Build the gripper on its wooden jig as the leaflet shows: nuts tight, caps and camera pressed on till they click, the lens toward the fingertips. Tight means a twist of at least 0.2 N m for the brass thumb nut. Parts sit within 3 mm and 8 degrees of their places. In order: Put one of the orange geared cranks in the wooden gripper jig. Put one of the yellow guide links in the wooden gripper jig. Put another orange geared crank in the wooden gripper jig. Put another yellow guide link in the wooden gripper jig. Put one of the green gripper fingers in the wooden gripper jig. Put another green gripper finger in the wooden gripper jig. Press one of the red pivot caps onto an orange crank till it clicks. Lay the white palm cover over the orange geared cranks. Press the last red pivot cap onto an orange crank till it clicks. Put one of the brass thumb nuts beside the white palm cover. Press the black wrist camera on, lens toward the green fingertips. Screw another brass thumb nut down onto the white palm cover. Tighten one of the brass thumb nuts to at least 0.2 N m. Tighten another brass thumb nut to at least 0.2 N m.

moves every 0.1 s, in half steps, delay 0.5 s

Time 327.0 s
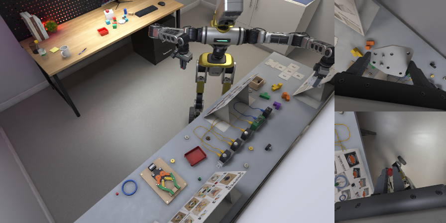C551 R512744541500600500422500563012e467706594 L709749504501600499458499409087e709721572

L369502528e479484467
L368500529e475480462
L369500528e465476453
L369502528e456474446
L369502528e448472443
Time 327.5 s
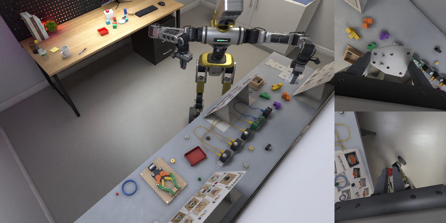C551 R512744541500600500422500563012e467706594 L675749512501600499458499409087e708720571

L369502528501500504500e439472440
L369500528e428470440
L368500529e418468441
L368500529e409468445
L369500528e399472448
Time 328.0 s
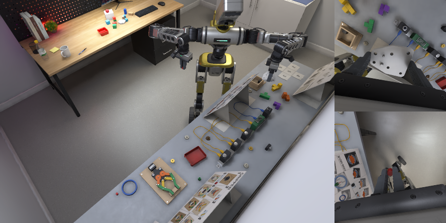C551 R512744541500600500422500563012e467706594 L640749520501600499458500409087e698713558

L371502527501500502500e394474457
L378506527
L391512524
L417530518
L447554512
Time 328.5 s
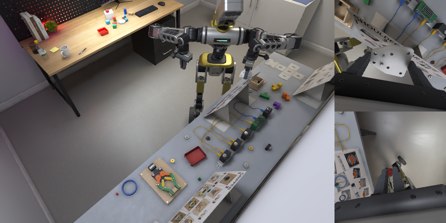C551 R512744541500600500422500563012e467706594 L606749527501600499458500409087e675705543

L474580504
L490596502
L498596501e497540486
L500584500e498534490
L500560500e497526493
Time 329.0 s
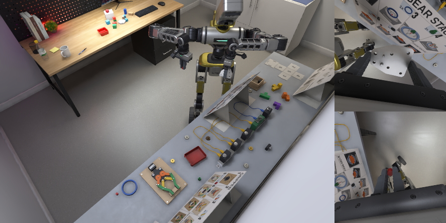C551 R512744541500600500422500563012e467706594 L581756533501600500458500409087e653704536

L500538500
L500518500
hold
hold
hold
